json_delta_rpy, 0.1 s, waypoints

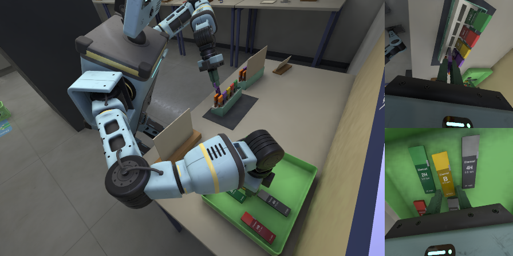R 549 -433 24, -1 0 -100, 51 86 -1, 35. L 427 30 120, 23 -37 -90, 83 -40 38, 8. Base. Camera 459 -692 582, -18 67 -72, 98 11 -13

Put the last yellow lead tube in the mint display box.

{"right": {"position": {"x": -0.3, "y": -0.1, "z": -7.5}, "rotation": {"roll": 0.4, "pitch": 0.1, "yaw": -0.7}}, "left": {"position": {"x": 2.4, "y": -1.2, "z": -0.6}, "rotation": {"roll": 3.1, "pitch": 2.4, "yaw": -0.9}, "grip": 0.05}, "base": {"forward": 0.0, "left": 0.2, "turn_left": 0.0}}
